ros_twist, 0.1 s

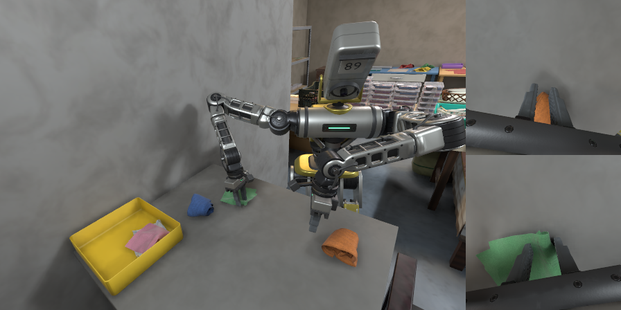R 228 -373 19, 5 12 -99, 93 -38 0, 36. L 432 -104 112, 7 -14 -99, -99 10 -8, 20. Base. Camera 982 -187 637, -86 -23 -45, -22 97 -8

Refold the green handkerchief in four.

right_twist: {linear: {x: 0.001, y: 0.006, z: -0.011}, angular: {x: 0.00, y: 0.00, z: 0.00}}
right_gripper: {position: 0.036}
left_twist: {linear: {x: 0.000, y: 0.000, z: 0.000}, angular: {x: 0.00, y: 0.00, z: 0.00}}
left_gripper: {position: 0.020}
cmd_vel: {linear: {x: 0.000, y: 0.000}, angular: {z: 0.00}}
